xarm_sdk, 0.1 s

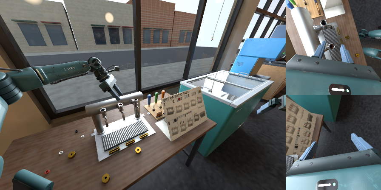R 498 -404 360, 49 -18 -85, -34 -94 1, 110. L 545 287 317, 14 -48 -87, -97 -25 -2, 48. Base. Head 15 30. Camera 116 23 606, 83 23 -51, 26 -96 0
right.set_servo_cartesian([497.6, -404.0, 360.0, 179.6, -31.4, -19.7])
right.set_gripper_position(850)
left.set_servo_cartesian([545.1, 286.9, 317.0, -178.9, -29.7, -75.9])
left.set_gripper_position(368)
base.move(0.0, 0.0, 0.0)
head.move(15.3, 30.4)

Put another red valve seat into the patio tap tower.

right.set_servo_cartesian([497.7, -403.7, 360.0, 179.6, -31.4, -19.7])
left.set_servo_cartesian([545.3, 287.0, 321.8, -179.0, -29.7, -75.8])
